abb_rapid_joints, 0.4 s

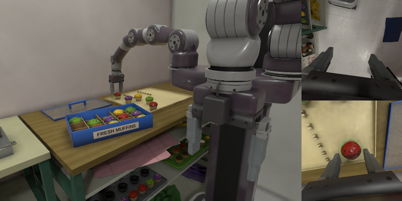R joints 94 76 2 47 0 49 -4, 17 -768 55, 0 -10 -100, 100 -1 0, 60. L joints -2 31 15 98 0 36 2, 466 174 173, 0 0 -100, 0 100 0, 94. Torso joints 749. Base. Camera 747 283 358, -68 -67 -28, -70 72 -2
T_ROB_R: MoveAbsJ [94.5,76.4,2.1,46.8,0.4,49.0,-4.2], vmax, fine, tool0;
T_ROB_R: g_MoveTo 59.8;
T_ROB_L: MoveAbsJ [-1.8,30.6,15.3,98.2,0.0,36.0,1.8], vmax, fine, tool0;
T_ROB_L: g_MoveTo 94.0;
Set_torso [749.4];
Set_base [0.0,0.0,0.0];

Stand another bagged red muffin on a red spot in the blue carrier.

T_ROB_R: MoveAbsJ [94.5,77.1,2.3,46.4,0.5,48.3,-4.3], vmax, fine, tool0;
